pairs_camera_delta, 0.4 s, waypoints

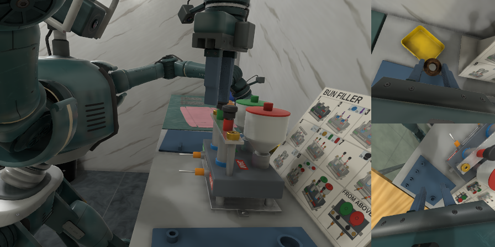R 53 -46 407, -6 96 26, 53 -19 82, 36. L 279 -5 915, 56 79 24, 2 28 -96, 43. Base. Camera 330, 5 -96 -26

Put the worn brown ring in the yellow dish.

R: position x=-3 y=-1 z=-1 rotation rx=+0.0 ry=+0.0 rz=-0.2 | L: position x=+75 y=+22 z=+46 rotation rx=-0.4 ry=+7.4 rz=+2.1 grip=-8 | base forward=-1 left=-1 turn_left=+0.0
